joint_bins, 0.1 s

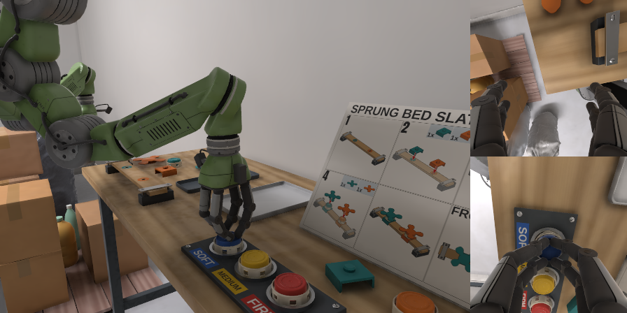R joints 60 -28 55 85 120 147 66, 242 -482 52, 1 -1 -100, 99 -10 1, 0, tips 19 -6 147, 18 10 147, -18 10 147, -18 -9 147. L joints 31 -26 64 78 111 158 142, 377 381 88, 0 -1 -100, -47 -88 1, 126, tips 18 74 147, 18 -74 147, -18 -74 147, -18 74 147. Torso joints 711. Base. Camera -193 -935 347, 69 68 -24, 69 -72 -3

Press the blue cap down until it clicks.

128 129 127 128 129 127 129 0 128 128 128 128 128 128 128 126 128 128 129 128 128 128 128 128 128 128 128 255 128 128 128 128 128 128 128 128 128 128 128 128 128 128 128 128
